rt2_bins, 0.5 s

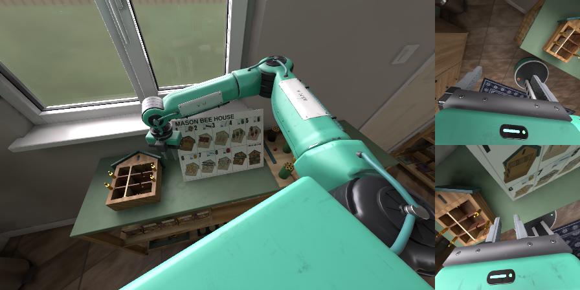R 524 -44 196, 0 1 -100, -56 -83 -1, 28. L 491 507 443, 0 0 -100, 0 -100 0, 110. Base. Head -28 48. Camera 124 -36 656, 59 -32 -74, -48 -88 0

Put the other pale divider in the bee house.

0 104 36 128 127 127 92 189 128 128 128 128 128 128 0 128 128 128 128 128
